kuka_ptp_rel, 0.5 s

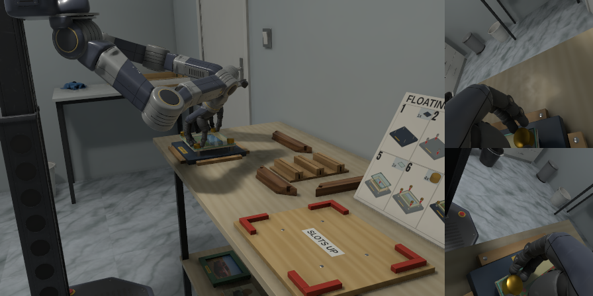R joints 34 53 -74 74 87 -93 -90, 430 -95 64, 0 0 -100, -58 81 0, 24, tips 15 28 124, 24 67 125, 6 66 124, -10 43 56, -22 41 51. L joints -10 71 -85 31 58 -109 149, 552 87 63, 0 0 -100, 32 -95 -1, 23, tips 16 -29 123, 24 -67 126, 5 -67 125, -10 -43 56, -22 -41 51. Torso joints 635. Base. Camera 47 -1469 463, 31 91 -28, 94 -34 -5

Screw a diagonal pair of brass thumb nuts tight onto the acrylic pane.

R: PTP_REL {A1 0.98, A2 -0.86, A3 0.23, A4 0.61, A5 -0.51, A6 0.83, A7 1.40}
R: GRIP(16.3)
R: SET_thumb({thumb_x 0.0, thumb_y 3.2, thumb_z 0.1})
R: SET_index({index_x 0.1, index_y -4.8, index_z 0.0})
R: SET_middle({middle_x 0.9, middle_y -3.6, middle_z 0.4})
R: SET_ring({ring_x 0.4, ring_y -2.3, ring_z 10.7})
R: SET_little({little_x 0.5, little_y -2.1, little_z 8.1})
L: PTP_REL {A1 0.38, A2 -0.22, A3 -0.59, A4 0.98, A5 -0.47, A6 0.48, A7 -1.12}
L: GRIP(20.9)
L: SET_thumb({thumb_x -1.7, thumb_y 6.0, thumb_z 1.8})
L: SET_index({index_x 0.3, index_y 5.9, index_z 0.2})
L: SET_middle({middle_x 1.0, middle_y 5.7, middle_z 0.1})
L: SET_ring({ring_x 0.1, ring_y 3.2, ring_z 10.2})
L: SET_little({little_x 0.2, little_y 1.2, little_z 8.5})
